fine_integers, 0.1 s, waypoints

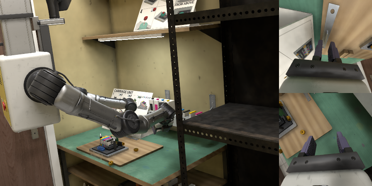R 660 87 136, 15 69 -71, 98 -21 0, 62. L 623 417 60, -5 25 -97, -98 -20 0, 20. Base. Camera -185 -1355 678, 45 87 -20, 87 -47 -10
66029,8686,13553,-19726,-15922,-8128,6183,62300,41729,5965,-22994,18688,2928,1979,0,0,0

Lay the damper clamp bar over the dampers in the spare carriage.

66053,8661,13574,-19821,-15832,-8160,6183,62280,41755,5977,-23013,18653,2919,1979,12,-29,-13
